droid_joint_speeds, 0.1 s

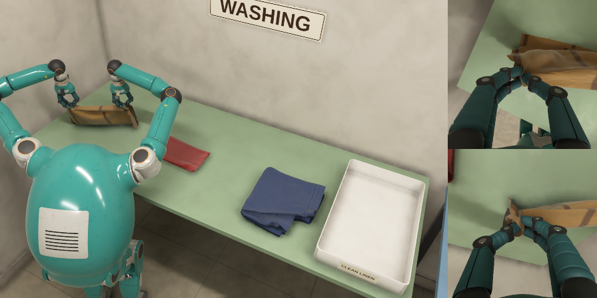R joints 137 45 -74 85 98 -95 -27, 560 -13 163, 19 2 -98, -14 99 0, 0, tips 0 -11 145, 12 5 146, -12 8 146. L joints 139 82 -83 106 -76 92 -28, 528 239 162, 19 2 -98, 13 -99 1, 0, tips 0 7 146, 12 -8 147, -12 -8 146. Torso joints 316. Base. Camera -1011 -591 1297, 75 4 -66, 8 -100 3

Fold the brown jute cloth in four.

[-0.15, 0.12, 0.02, 0.43, 0.06, 0.04, 0.28, 1.00, 0.000, 0.000, 0.000, 0.000, 0.000, 0.000, 0.000, 0.000, 0.000, -0.12, 0.13, 0.01, 0.38, 0.06, -0.10, 0.22, 1.00, 0.000, 0.000, 0.000, 0.000, 0.000, 0.000, 0.000, 0.000, 0.000, 0.001, 0.000, 0.000, 0.00]
